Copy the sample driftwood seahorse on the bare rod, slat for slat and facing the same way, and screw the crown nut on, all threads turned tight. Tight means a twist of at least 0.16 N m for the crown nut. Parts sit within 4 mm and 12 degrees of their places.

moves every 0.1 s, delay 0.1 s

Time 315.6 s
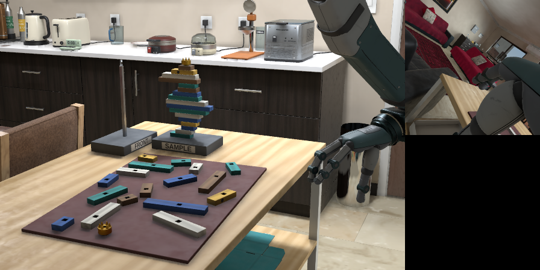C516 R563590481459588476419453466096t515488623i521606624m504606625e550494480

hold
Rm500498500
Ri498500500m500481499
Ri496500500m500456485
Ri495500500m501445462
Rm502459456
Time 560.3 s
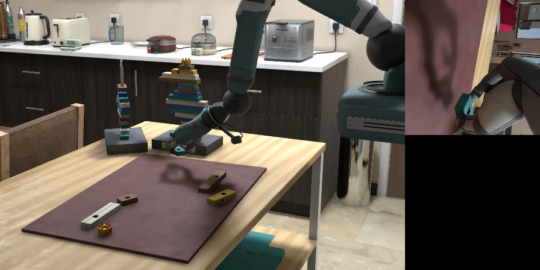C516 R480610623470571563409500457011t515528624i515565625m507543567e548487596

R476453528500504500500
R474453531500504500500m500500497
R474454531500504500500
R474455532500504500500
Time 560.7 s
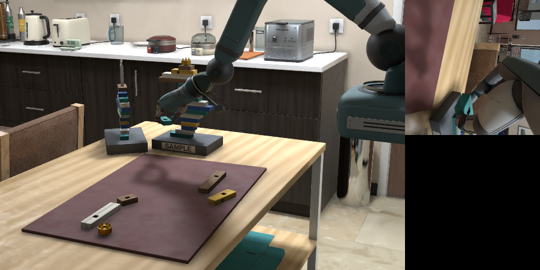C516 R471593634473571565408500462011t515528624i515565625m507543565e555479597

R473456533500504500500m500501499
R472457534500503500500
R472458534500503500500
R471459534500503500500
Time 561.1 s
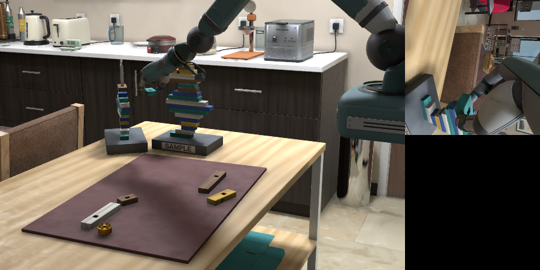C516 R457571650477572566405500468012t515528624i515565625m507544563e559476600

R471460536500503501500
R470461536501503501500
R469463536501503501500
R471469535500503500500
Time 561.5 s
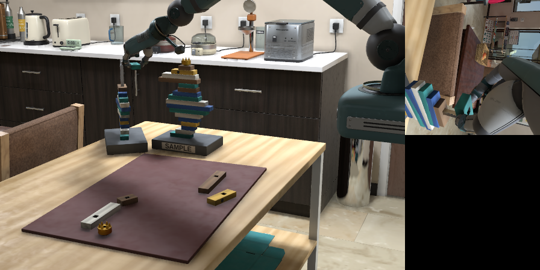C516 R446556664480572567404500471012t515528624i515565625m507544563e557480603

R474478532500502500500
R480492524501502501500
R486503517
R493504508
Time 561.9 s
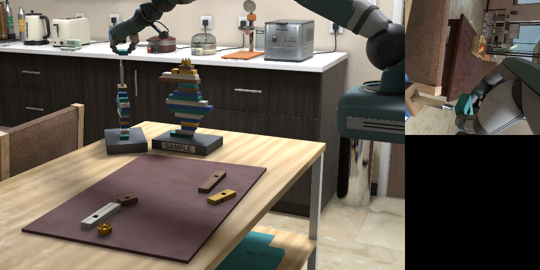C516 R435550677482572567403500475012t515528624i515565625m507544563e549495611

R498502502
R500500500
hold
hold
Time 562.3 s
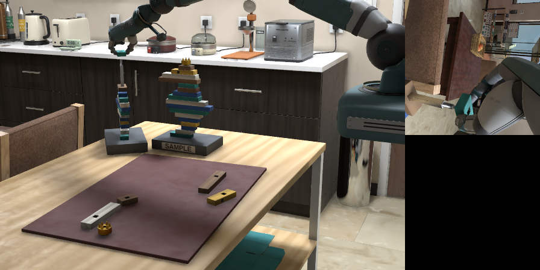C516 R434550678482571568403500475012t515528624i515565625m507544563e548496611

R499502500
R498505500500500501500
R498509500
R499512500
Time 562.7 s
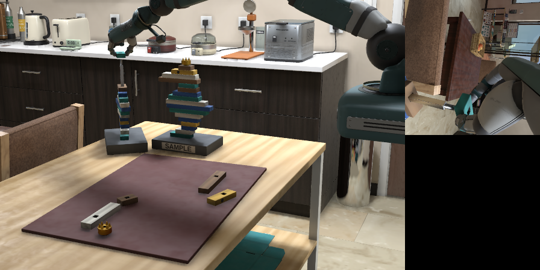C516 R434552678482571568403499475012t515528624i515565625m507544563e548496611

R500514500
R501516500
R500515500
R500512500
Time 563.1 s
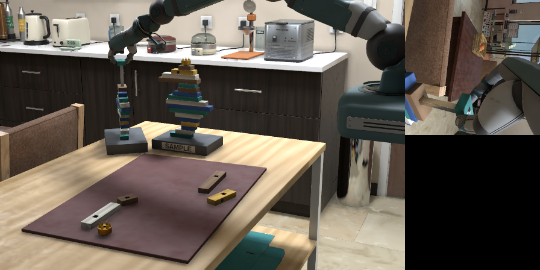C516 R434558678482571568403499475012t515528624i515565625m507544563e547498612

R500507500
hold
hold
R499491500
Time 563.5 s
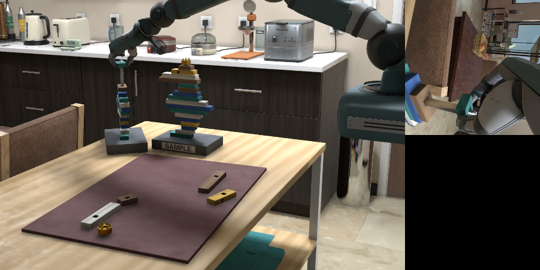C516 R434559677481571568403499475012t514528624i515565625m507544563e547499612

R499478500
R499475500
R500481500
R500491500
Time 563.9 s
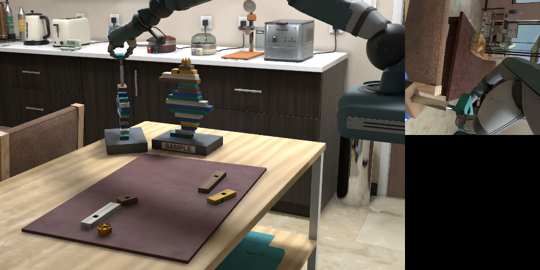C516 R434552678482571568403499475012t515528624i515565625m507544563e547497611

hold
hold
R500502500
R500505500499501501500
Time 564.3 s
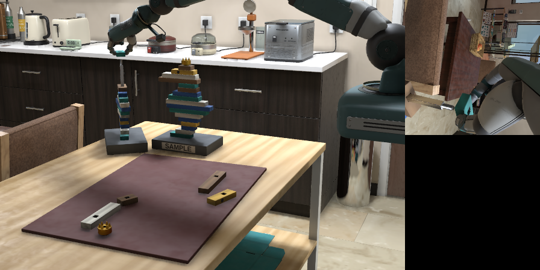C516 R434551678482571568403499475012t515528624i515565625m507544563e548496611

R500509500
R501512500
R501514500
R500514500
